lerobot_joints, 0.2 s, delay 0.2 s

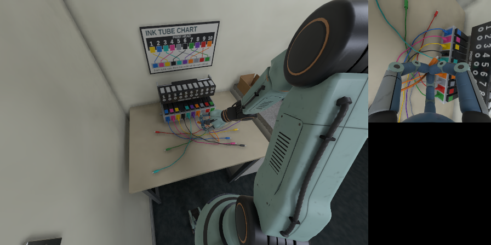R joints 23 20 131 -98 -43 97, 441 -12 1002, 45 51 -73, 89 -31 33, 1, tips 0 -9 132, 5 3 130, -8 6 133. Torso joints 310. Base. Head -14 52. Camera 43 191 1556, 60 -15 -78, -25 -97 0
{"j1.pos": 22.8, "j2.pos": 19.6, "j3.pos": 131.0, "j4.pos": -98.2, "j5.pos": -42.9, "j6.pos": 97.4, "grip.pos": 1, "thumb_x.pos": 0.0, "thumb_y.pos": -9.0, "thumb_z.pos": 132.5, "index_x.pos": 5.3, "index_y.pos": 3.4, "index_z.pos": 130.1, "middle_x.pos": -7.9, "middle_y.pos": 6.5, "middle_z.pos": 132.6, "t1.pos": 310.2, "forward.pos": 0.0, "left.pos": 0.0, "turn_left.pos": 0.0, "pan.pos": -14.4, "tilt.pos": 51.5}

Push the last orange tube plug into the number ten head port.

{"j1.pos": 23.7, "j2.pos": 20.0, "j3.pos": 128.8, "j4.pos": -84.7, "j5.pos": -37.1, "j6.pos": 100.1, "grip.pos": 0, "thumb_x.pos": 0.0, "thumb_y.pos": 1.5, "thumb_z.pos": 125.0, "index_x.pos": -5.2, "index_y.pos": -2.7, "index_z.pos": 121.7, "middle_x.pos": 5.6, "middle_y.pos": -3.6, "middle_z.pos": 121.2, "t1.pos": 310.2, "forward.pos": 0.0, "left.pos": 0.0, "turn_left.pos": 0.0, "pan.pos": -14.4, "tilt.pos": 51.5}
